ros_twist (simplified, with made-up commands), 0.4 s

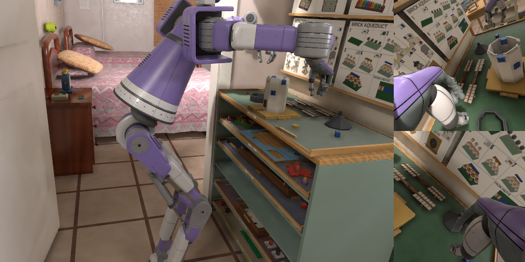R 529 -163 965, 0 0 -100, 99 17 0, 26, tips 15 26 124, 24 67 125, 6 67 126, -10 40 66. L 531 277 1025, 0 0 -100, -70 72 0, 26, tips 15 -27 124, 23 -67 125, 6 -67 125, -10 -40 66. Base. Camera -307 -1200 1235, 30 89 -35, 95 -30 5

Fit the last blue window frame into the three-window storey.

right_twist: {linear: {x: 0.014, y: -0.026, z: -0.018}, angular: {x: 0.00, y: -0.02, z: -0.24}}
right_gripper: {position: 0.029}
right_thumb: {thumb_x: 0.000, thumb_y: -0.004, thumb_z: 0.000}
right_index: {index_x: 0.000, index_y: 0.004, index_z: 0.000}
right_middle: {middle_x: 0.000, middle_y: 0.004, middle_z: 0.000}
right_ring: {ring_x: 0.000, ring_y: 0.000, ring_z: 0.000}
left_twist: {linear: {x: 0.000, y: 0.000, z: 0.000}, angular: {x: 0.00, y: 0.00, z: 0.00}}
left_gripper: {position: 0.026}
left_thumb: {thumb_x: 0.000, thumb_y: 0.000, thumb_z: 0.000}
left_index: {index_x: 0.000, index_y: 0.000, index_z: 0.000}
left_middle: {middle_x: 0.000, middle_y: 0.000, middle_z: 0.000}
left_ring: {ring_x: 0.000, ring_y: 0.000, ring_z: 0.000}
cmd_vel: {linear: {x: 0.000, y: 0.000}, angular: {z: 0.000}}
